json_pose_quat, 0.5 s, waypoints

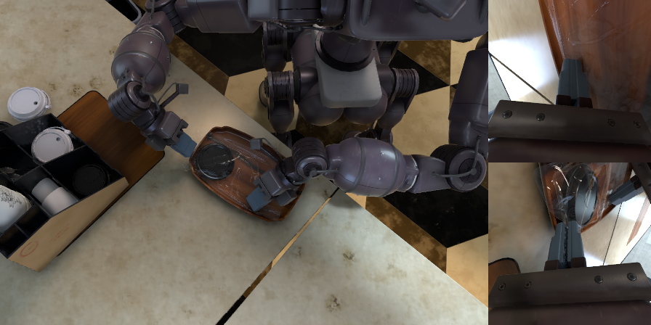R 473 -501 818, 34 65 -68, 31 60 74, 2. L 600 -350 785, 31 -64 -71, -33 62 -71, 0. Camera 901 -450 1760, -38 8 -92, 6 100 6
{"right": {"position": [0.473, -0.501, 0.818], "rotation": [0.095, 0.213, 0.890, 0.390], "gripper": 0.002}, "left": {"position": [0.600, -0.350, 0.785], "rotation": [0.080, -0.218, 0.897, -0.375], "gripper": 0.000}}

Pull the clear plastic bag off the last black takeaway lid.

{"right": {"position": [0.476, -0.506, 0.826], "rotation": [0.097, 0.213, 0.890, 0.391], "gripper": 0.000}, "left": {"position": [0.601, -0.349, 0.776], "rotation": [0.084, -0.219, 0.900, -0.368]}}
